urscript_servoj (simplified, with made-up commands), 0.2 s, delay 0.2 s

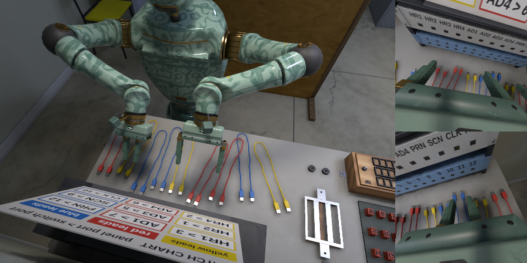R joints 134 14 -117 105 92 -79 -56, 600 -39 131, 66 -3 -75, -6 -100 -1, 27. L joints 138 44 -114 114 93 -77 -83, 606 193 191, 67 -1 -74, -1 -100 0, 110. Torso joints 213. Base. Camera 905 270 805, -55 -14 -82, -22 97 -2
right: servoj([2.3334, 0.2394, -2.0455, 1.8257, 1.6061, -1.3733, -0.9839])
right: rq_move(193)
left: servoj([2.4169, 0.7666, -1.9957, 1.9965, 1.6266, -1.3450, -1.4513])
left: rq_move(0)
set_torso([0.213])
set_base([0.000, 0.000, 0.0000])

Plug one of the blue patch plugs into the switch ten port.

right: servoj([2.2025, 0.1808, -2.1549, 1.8749, 1.3028, -1.4056, -0.7099])
left: servoj([2.4175, 0.7675, -1.9957, 1.9976, 1.6263, -1.3452, -1.4509])
set_base([0.000, 0.000, 0.0001])
